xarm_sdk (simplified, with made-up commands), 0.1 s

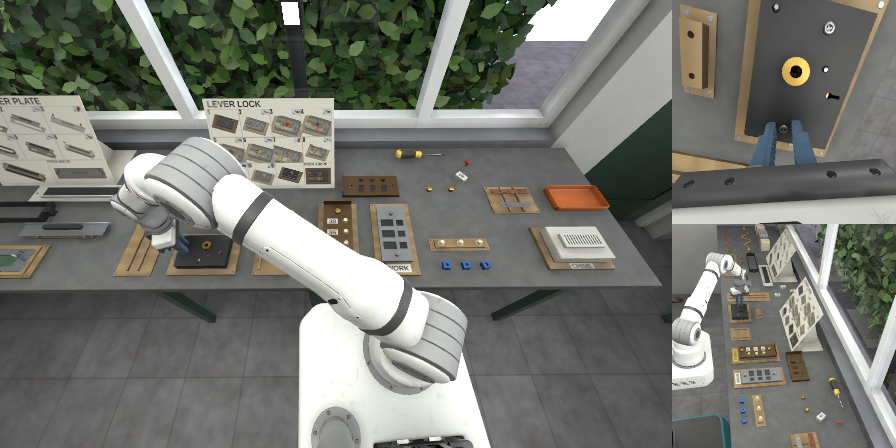R 390 578 49, 1 0 -100, -97 -25 -1, 18. Base. Camera -7 145 742, 54 -4 -84, -7 -100 0
arm.set_servo_cartesian([389.6, 578.4, 49.1, -179.6, 0.1, -75.6])
arm.set_gripper_position(137)
base.move(0.0, 0.0, 0.0)

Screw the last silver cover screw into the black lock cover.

arm.set_servo_cartesian([390.1, 578.1, 48.8, -179.7, 0.1, -50.2])
arm.set_gripper_position(136)
